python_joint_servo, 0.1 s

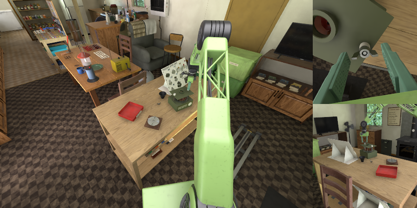R joints 16 53 83 0 44 -81, 958 -260 184, 0 0 -100, 91 -42 0, 54. Torso joints 816. Base. Head -8 43. Camera 22 183 892, 72 -10 -68, -14 -99 0
arm.servo_j([0.281, 0.928, 1.440, -0.002, 0.771, -1.414])
arm.gripper.move(0.054)
torso.move(0.816)
base.move(0.000, 0.000, 0.000)
head.move(-0.140, 0.752)

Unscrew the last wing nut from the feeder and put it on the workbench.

arm.servo_j([0.273, 0.929, 1.436, -0.003, 0.775, -1.402])
head.move(-0.142, 0.751)
